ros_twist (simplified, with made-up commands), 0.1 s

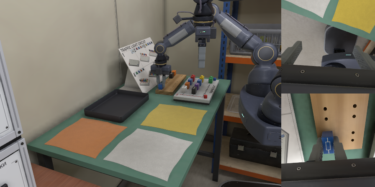R 581 -283 45, 0 0 -100, -98 20 0, 21. L 369 210 322, 0 0 -100, 0 -100 0, 110. Base. Camera 390 1112 550, 21 -91 -37, -98 -20 -4

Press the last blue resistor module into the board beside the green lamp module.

right_twist: {linear: {x: -0.001, y: 0.001, z: 0.078}, angular: {x: 0.00, y: 0.00, z: 0.00}}
right_gripper: {position: 0.000}
left_twist: {linear: {x: 0.000, y: 0.000, z: 0.000}, angular: {x: 0.00, y: 0.00, z: 0.00}}
left_gripper: {position: 0.110}
cmd_vel: {linear: {x: 0.000, y: 0.000}, angular: {z: 0.00}}
